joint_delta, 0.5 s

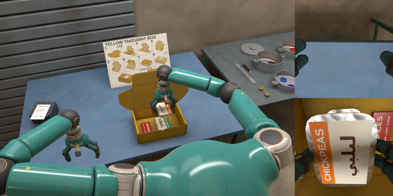R joints 92 28 -60 73 78 -98 -29, 538 -21 137, 0 0 -100, -1 100 0, 73, tips 0 -48 146, 12 42 144, -12 42 146. L joints 61 111 -54 129 101 -73 -51, 328 391 163, 0 0 -100, -1 100 0, 100, tips 0 59 146, 12 -58 147, -12 -58 147. Torso joints 458. Base. Camera -307 228 1029, 72 -14 -68, -22 -98 -3

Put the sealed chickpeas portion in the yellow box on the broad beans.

R471496483496481533492486t500506500i500495499m500496500 L500500500500500500500501t500501500i500500500m500500500 B500500500
